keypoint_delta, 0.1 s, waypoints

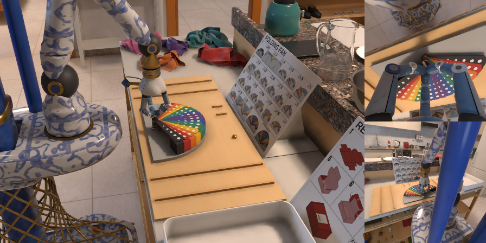R -109 693 1178, 0 100 0, 62 0 78, 1, tips 0 -7 131, 9 5 132, -6 4 132. Base. Camera 1573, -1 52 85, 100 2 0

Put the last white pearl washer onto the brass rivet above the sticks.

R503492501502499504496499497t500501499i497499497m502499498 B500500500
